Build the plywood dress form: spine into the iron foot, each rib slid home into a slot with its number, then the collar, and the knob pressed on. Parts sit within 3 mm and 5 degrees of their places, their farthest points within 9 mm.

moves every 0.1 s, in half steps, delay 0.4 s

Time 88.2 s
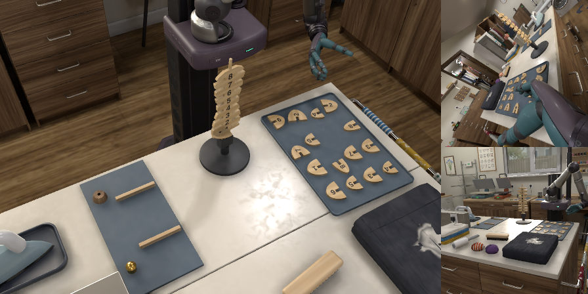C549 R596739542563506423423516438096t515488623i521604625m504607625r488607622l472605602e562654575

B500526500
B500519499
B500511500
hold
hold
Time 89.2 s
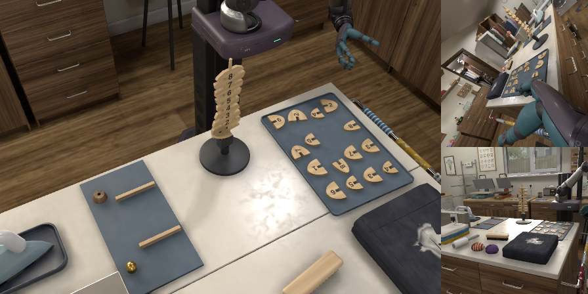C549 R617739554563506423423516438096t515488623i521604625m504607625r488607622l472605602e586653588

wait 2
R495498493500500506500
R492496488501500511500
R487494472503500524500
R482490457502498537500
R474488439504498552500
R469488424506496565500
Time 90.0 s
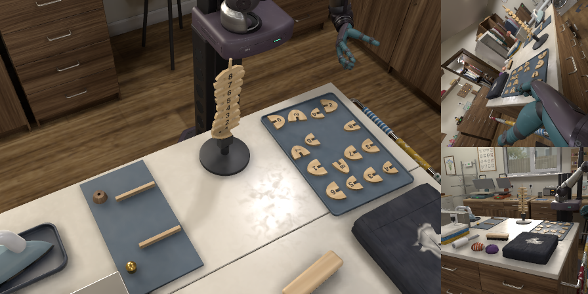C549 R617739554563506423423515438096t515488623i521604625m504607625r488607622l472605602e586654588

R463488413508496575500
R462490407510494579500
R462490404511494580500
R461494403513494581500
R461496403513492581500
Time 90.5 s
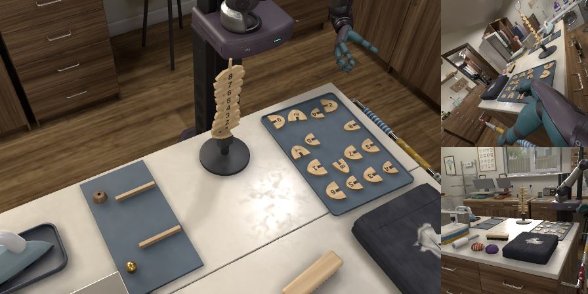C549 R614739546560524424422497438096t515488623i521604625m504607625r488607622l472605602e582649583

R459500402514492583500
R459502402516490581500
R461504400517490580500
R461506400520488580500
R459510399520486580500
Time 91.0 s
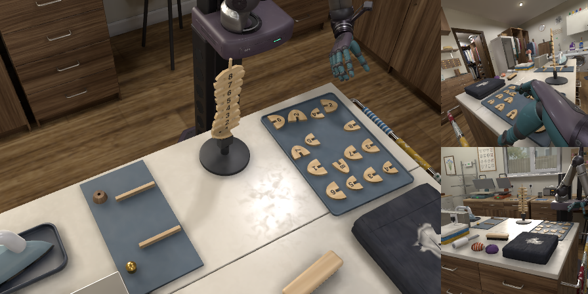C549 R608739529544554428433466434096t515488623i521605625m504607625r488607622l472605602e571641574

R458512397523486579500
R458516397524484578500
R458518397524484578500
R458522397525482577500
R456526396527482575500
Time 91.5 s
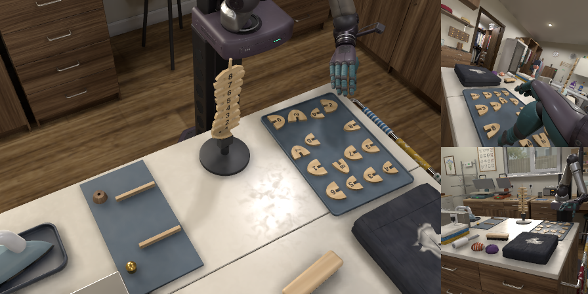C549 R598741509509579439465445424096t515488623i521605625m504607625r488607622l472605602e563637567

R453530396528480574500
R453536396530478575500
R450540396531478573500
R452546398532476572500
R451550399532476569500
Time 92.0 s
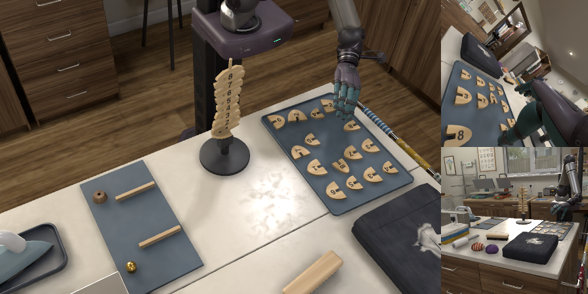C549 R589745490473583452502450413096t515488623i521605625m504607625r488607622l472605602e561639559

R455554409530476562500
R459556423526480552500
R469550445519484536500
R478542467511490523500
R488526484
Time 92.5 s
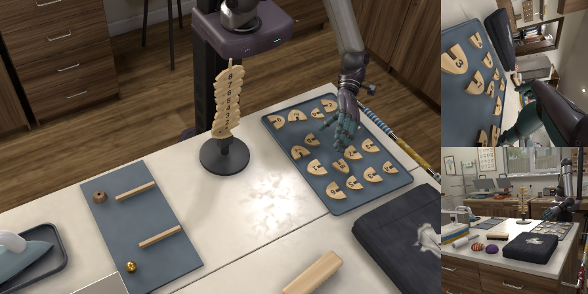C549 R580753470441571462533478408096t515488623i521605625m504607625r488607622l472605602e563646548

hold
hold
hold
hold
hold
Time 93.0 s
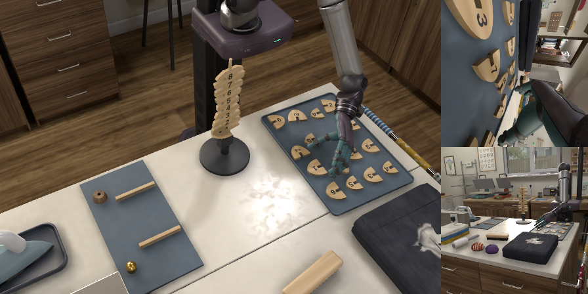C549 R574762459428559464544500410096t515488623i521605625m504607625r488607622l472605602e565654539

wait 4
Ri499501499m500489500r500497501
Ri497501499m500461491r500477499l501487506
Ri495502499m502443468r501443481l504456504
Ri495503498m502454453r502441455l507438480
Rm503479462r502465449l505453455
Rr501490470l502482458
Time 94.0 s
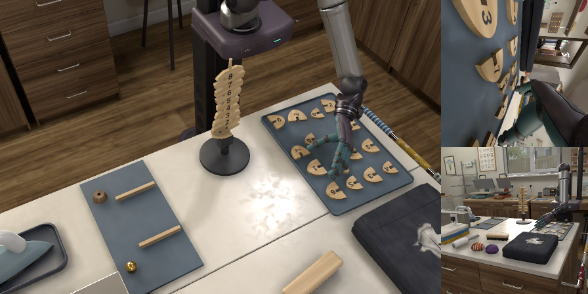C549 R573762459428559464545500411096t515488623i521604625m504604625r488606622l472605602e566655539

Ri500501500m500499494l500498480
Rm500500498r500500498
Rr501500498l501500498
Rr501500498
Rr500500498l501500498
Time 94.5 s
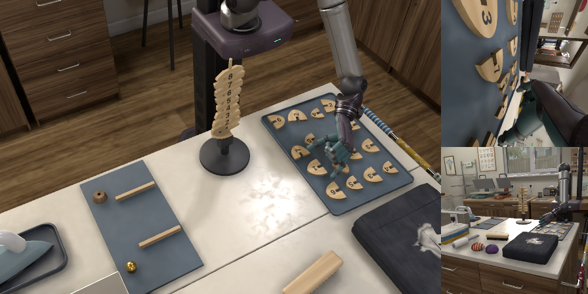C549 R573762459428559464545500411071t515488623i515605623m506544576r490540571l478538567e566655539

Rr500500498l500500498
hold
Rr500501499l500501499
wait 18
Rt500515502i500486502
Rt500517502i500483502
Rt500508501i500492501
Rt500506500i500496500m500500499r500500498l500500499
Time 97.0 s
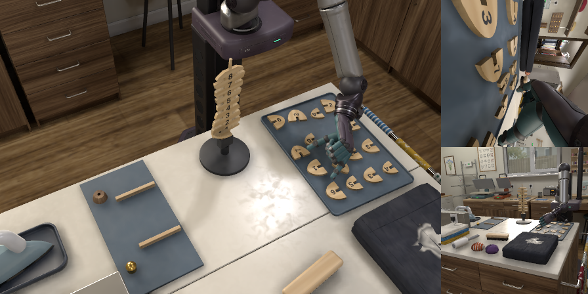C549 R573762459428559464545500411071t515488623i515606624m506544574r490540567l479539560e566655539

Rt499500500i500501500m499500500r500500499l500499500
Rt500505500i500496500m500500499l500500499
Rt499500500i500501500m500500501r500500501l500500501
Rt500505500i500497500m500500499r499500500l500501500
Rt500499500i500501500m500500501l500500501
Rt500504500i500496500m500500499r500500499l500500499
Rt500499500i500501500m500500501r501500500l501500500
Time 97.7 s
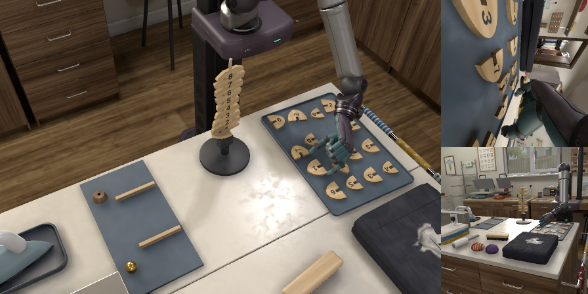C549 R573762459428559464545500411047t515505625i515590626m506544574r490540565l479539559e566655539

Rt500504500i500496500m500500499l501500499
Rt500499500i500500499m500500501r500500501l500500501
Rt500504500i500495500m500500499r500500499l500500499
Rt500498500i500502500m500500501r499500500l500500501
hold
R497502500r500500501
R497506500
R499514501
R499524501
R499530501500498500500
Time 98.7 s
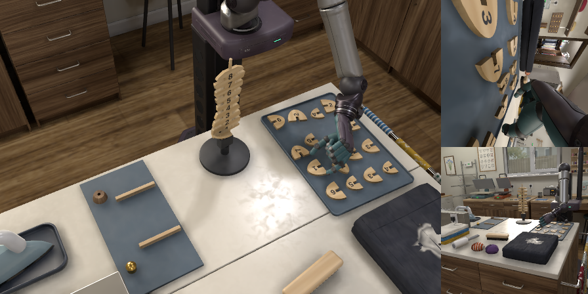C549 R573762459428559464545500411044t515507625i515588626m506543575r490540566l479539560e566655539

R497528500
R497522500
R497512500
hold
Rt501501500i500498500m500500499
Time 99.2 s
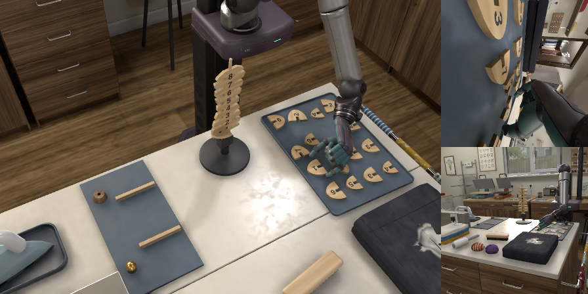C549 R574766459428558463545500411045t515506625i515588626m506544575r490540566l479539560e567657538

Rt501506500i500494500m500500498r500500498l500500498
Rt502511500i501489500m500500497r500500497
Rt502512500i501488500m500500497r500500497l501500497
Rt502511499i501489499m500500497r500500497
Rt502511499i501489499m500500497r500500497l501501497
Rt502511499i501489499m500500497r500500497
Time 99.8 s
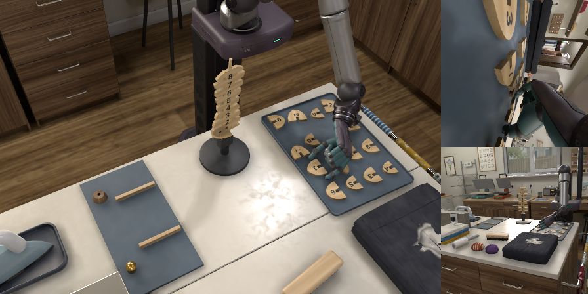C549 R574768459428558463545500411045t514506625i515588625m506544574r490540566l479539560e568659537

R497502503t502512499i502488499m500500497r500500497l500500498
Rm500500497r500500497l500500498
hold
R497498503m500500497r500501498l500501498
R496488502
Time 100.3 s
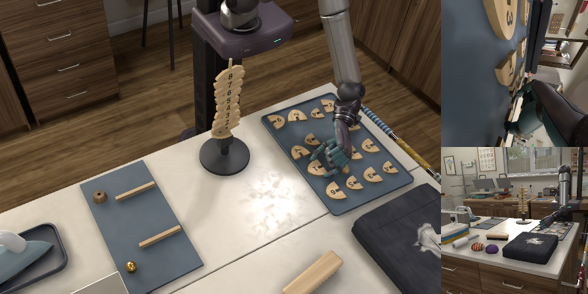C549 R574768459428558463545500411033t513514624i514580625m506544569r490540561l479540555e568659537

R497476503501498499500
R499464507500492500500m500501498r499501499l500501499
R502456515500482500500
R504458528499468501500
R508464539499452501500r500502499
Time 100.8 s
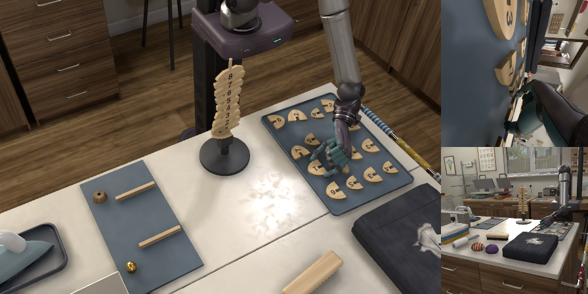C549 R574768459428558463545500411033t514514625i515580625m506544564r490541557l479541552e568659537

R510472549500438503500
R510478555500426503500
R509484559499420504500
R509490559499416504500
R509494556499416501500
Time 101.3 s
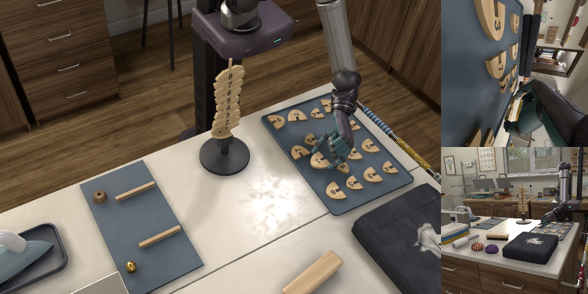C549 R575761462433558453557500418033t514514625i515580625m506545562r490542556l478542551e564651542

R507498552499416501500
R505500548499416501500
R504502544499414501500
R504502541497414500500e404502454
R502504537499414499500e407508454
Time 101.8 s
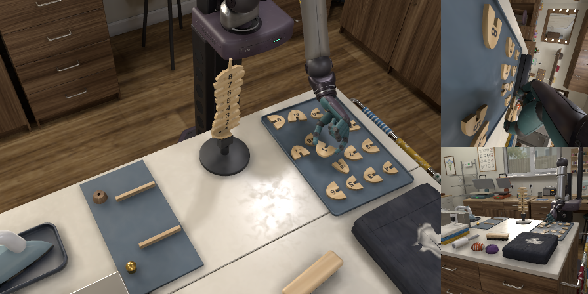C549 R578757471463556426590501456033t514514625i515580625m506545562r490543556l478542551e554643544

R500504533499414499500
R497506527500414500500
R497506524500414500500
R495508520500414500500
R495510517500414500500
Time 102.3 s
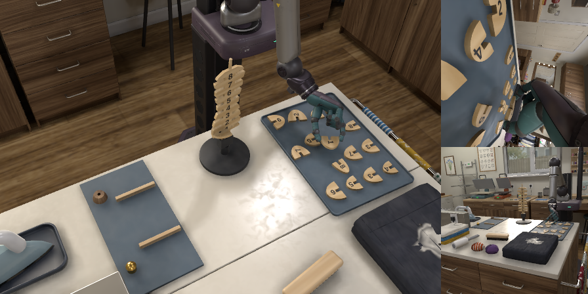C549 R581758479507554416599502510033t514514625i515580625m506545562r490543556l478542551e537641537

R494512513501414501500
R495512512503414503500
R495512509504416504500
R498514509504416504500
R496514507506420505500
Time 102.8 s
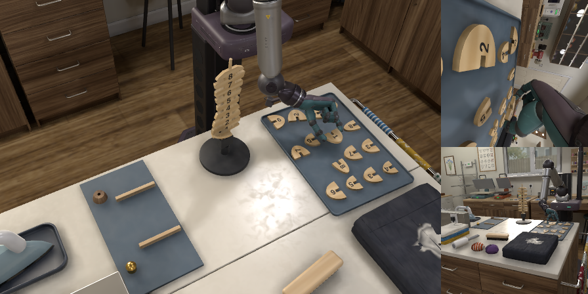C549 R584759484551554433579502561033t514514625i515580625m506545562r490543556l478542551e527645530

R497514506505428507500
R497516503505440507500
R500516503503458505500
R500516503503472503500
R500516503
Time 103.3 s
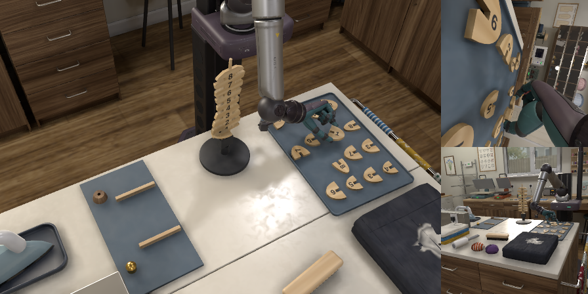C549 R584761487578556470535501594033t514514625i515580625m506545562r490543556l478542551e529655522

R499516501
R499516501
R499512501
R499508501
hold
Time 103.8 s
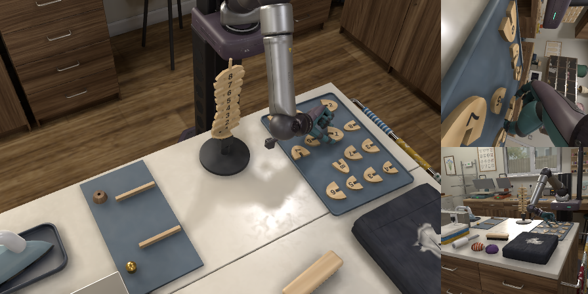C549 R585764488581559494507500600033t514514625i515580625m506545562r490543556l478542551e534662517

hold
hold
Rt501510499i501490499
Rt500504500i500496500
Rt500499500i500501500
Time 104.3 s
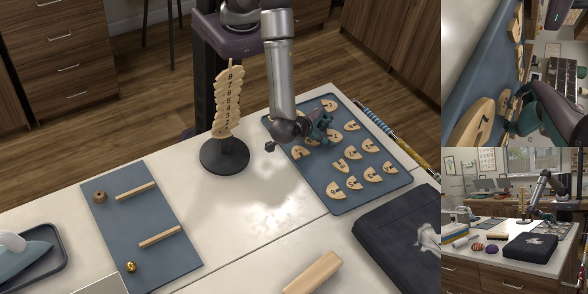C549 R584767488581559496506499600033t514514625i515580625m506545562r490543556l478542551e534664515

Rt500497500i500503500
Rt500496500i500504500
Rt500490500i500509500m500499504r500498504l501498502
Rt501492500i500507500m500499506r500499504l501498503
Rm500500507r500498507l500498506
Rm500500506
Rm500500505r500500503
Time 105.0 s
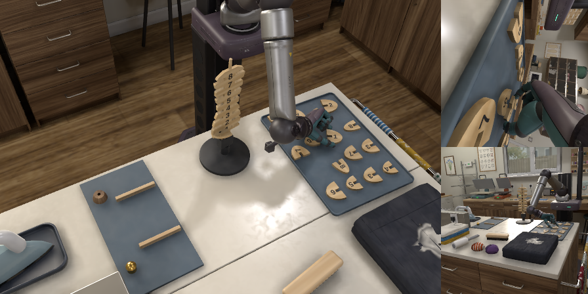C549 R584767488581559496506499600038t514511625i515583626m506545562r490543556l478542551e534664515

Rm500500504r500500502l501500502
R499496501r500500502
R499494501t500501500m500500501l501500502
R499486501r500500501l500500501
R499478501t500502500i500498500
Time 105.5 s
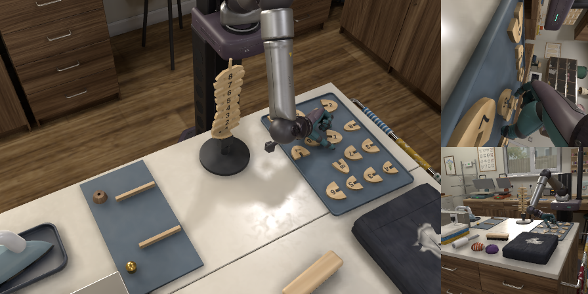C549 R584767488581559496506499600049t515503625i515590626m506544572r490541563l478539557e534664515

R500466503500504500500t500503500i500496500
R500458503499508501500t500501500i500499500
R500456503499522501500t500503500i500497500
R500464506500536503500t500500499i500501500
R500472508501552501500t500499500
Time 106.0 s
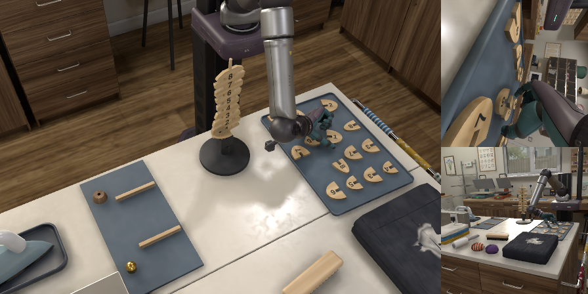C549 R584765488581559496506499600048t515504625i515590626m506544574r490541566l479539560e534663516

R502480510501564501500t500499500
R503484511501574501500
R503488511503578503500
R505490510504580501500
R505492510504582501500
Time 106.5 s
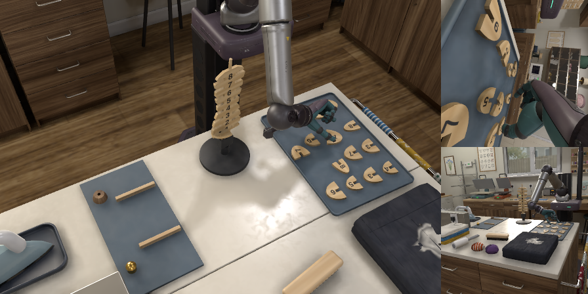C549 R585759488579559483521500598045t515506624i515588626m506544574r490541566l479539560e532655522

R505494510504582501500
R505496510504582501500
R505498510506582500500
R506498508504582498500
R505500507504582498500
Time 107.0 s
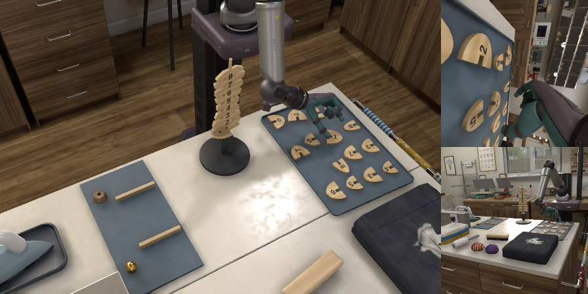C549 R586756488563560452562499579046t515505624i515588626m506544574r490541566l479539560e529644531

R506500505503582500500
R504500504503582500500
R506500503501582499500
R507498501499584499500
R507498501499584499500
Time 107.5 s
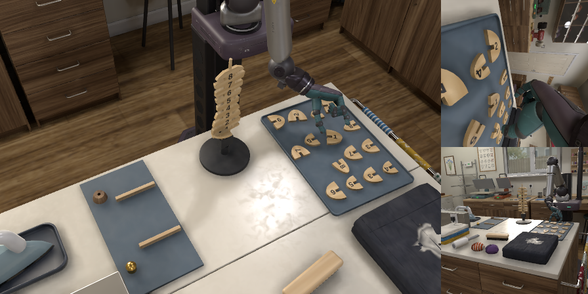C549 R586756488530562428593496536046t515505624i515588626m506544574r490541566l479539560e533638540

R508498500499584499500
R507498498499584499500
R508498497497582500500
R510498495499582501500e574528529
R510498495499582501500e566534513
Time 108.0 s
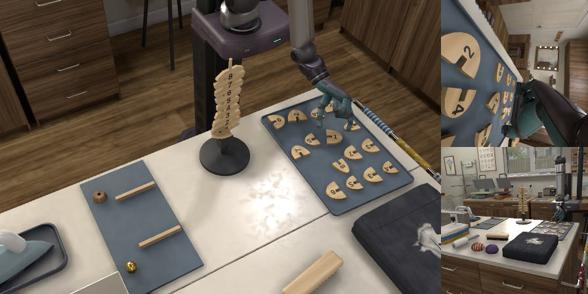C549 R586756488486563424597495478046t515505624i515588626m506544574r490541566l479539560e548637549

R510500495499584501500e559542497
R507504495500584503500
R505506497502584504500
R504508496503582505500
R501512496505580507500
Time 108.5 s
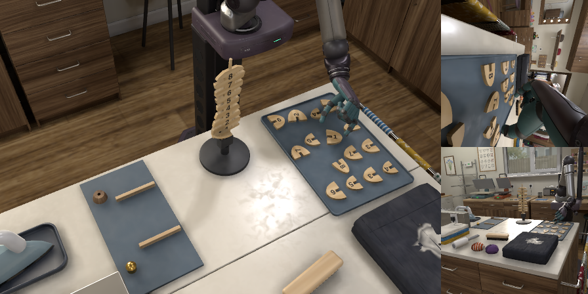C549 R586756488449563442572495431046t515505624i515588626m506544574r490541566l479539560e563641556

R501516496505572507500
R500522497507562507500
R500524497506546505500
R497526497504532504500
R497522500
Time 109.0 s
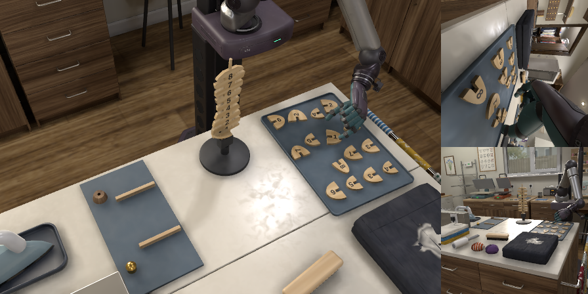C549 R587757488424561477526496404046t515505624i515588626m506544574r490541566l479539560e573651552

hold
hold
R497500500
hold
hold
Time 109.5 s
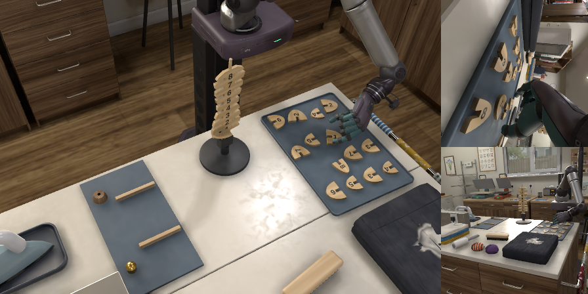C549 R587761488419559503496500400046t515505624i515588626m506544574r490541566l479539560e578662545

R497504500
R496512499
R494522497500502500500
R493530499
R493530499500504500500
R493526499
hold
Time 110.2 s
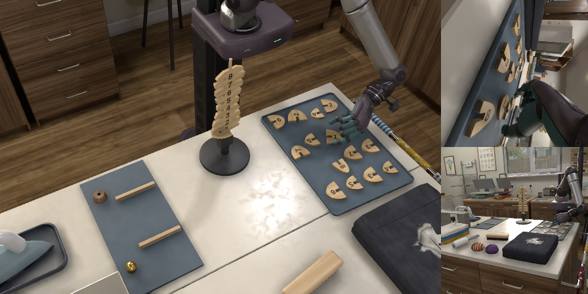C549 R587763488419559504495500400046t515505624i515588626m506544574r490541566l479539560e579663544

hold
hold
R496504502t502505500i501496500
hold
Rt502505500i501495500
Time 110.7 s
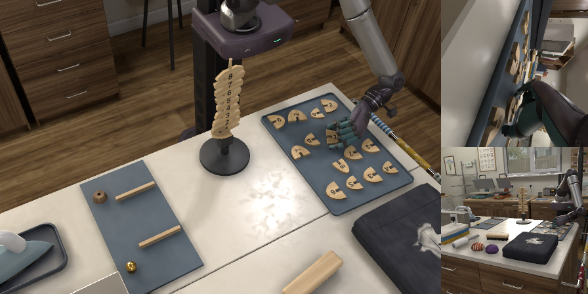C549 R587768488419558506493500400046t514505624i515588625m506544574r490541566l479539560e580667543

R496502502501500499500t502505500i501495500
Ri501495500
Rt502505500i501494500
Rt502505500i501494500
Ri501494500
Rt502504500i501494500
Rt502504500
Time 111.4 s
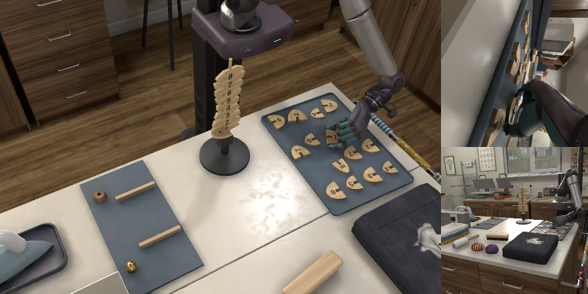C549 R586768488419559506493500400040t513510624i514585625m506544574r490541566l479539560e580667543

R497502503t503502500i502497500
Rt503507500i502493500m500500498r500500499l500500499
Rt503511499i503488499m500500497r500500497l501500497
Rm500500497
Rt502511499i502486499m500500497r500500497l501501497
Rm500500497r500500497
Rt502511499m500500497l500500498
Rt503511499m500500497r500500497l500500498
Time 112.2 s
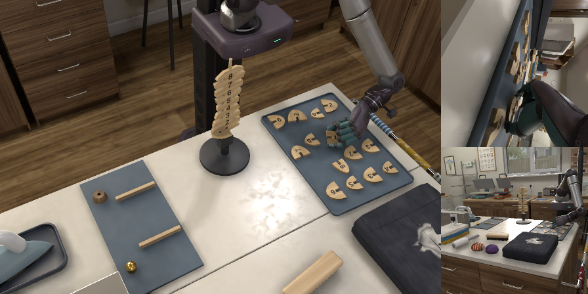C549 R586768488419559506493500400034t513514624i514582625m506544572r490541564l479539558e580667542

hold
Rm500500497r500501497l500501498
hold
R497500503m500500497l500501498
R497494503m500501498r499501498
